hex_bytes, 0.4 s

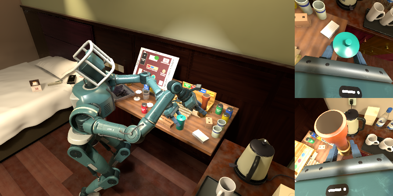R 292 609 765, 77 64 -4, -5 0 -100, 38. L 215 815 899, 60 71 -38, -54 0 -84, 54. Base. Camera 1239, 0 57 82, 100 0 0

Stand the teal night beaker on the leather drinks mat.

800800800800800800FC880080080080080080091926C8B6994
